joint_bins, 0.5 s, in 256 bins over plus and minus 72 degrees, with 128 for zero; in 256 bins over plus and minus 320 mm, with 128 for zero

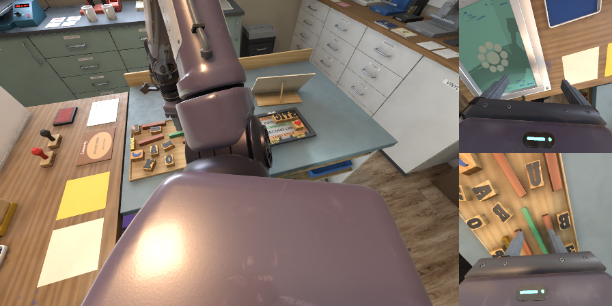R joints -21 144 -49 108 -5 31 -66, 299 -572 929, 1 1 -100, 10 -99 -1, 51. L joints 121 18 -115 90 -75 29 160, 508 70 1036, 0 0 -100, 0 -100 0, 110. Torso joints 721. Base. Head -85 53. Camera 62 -76 1424, 5 -59 -80, -100 -9 0

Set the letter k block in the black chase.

139 108 176 144 73 111 146 118 128 128 128 128 128 128 128 255 128 128 128 128 128 128
